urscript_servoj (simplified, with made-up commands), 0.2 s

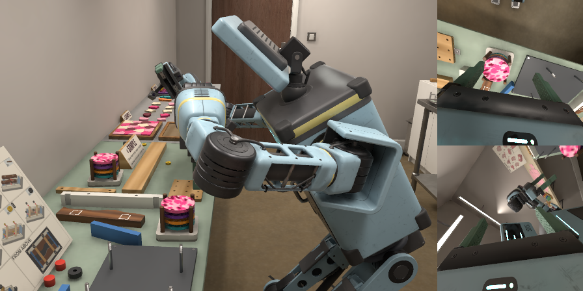R joints 89 56 -27 104 145 -63 -106, 475 -194 364, 0 100 -1, -50 0 -86, 104. L joints 133 31 -79 118 107 -100 85, 400 98 184, 0 0 -100, 8 100 0, 104. Torso joints 351. Base. Camera 448 1102 604, -10 -94 -32, -100 10 2
right: servoj([1.5573, 0.9707, -0.4708, 1.8232, 2.5356, -1.1029, -1.8460])
right: rq_move(14)
left: servoj([2.3223, 0.5395, -1.3838, 2.0522, 1.8709, -1.7465, 1.4750])
left: rq_move(14)
set_torso([0.351])
set_base([0.000, 0.000, 0.0000])

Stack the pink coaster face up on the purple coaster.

halt
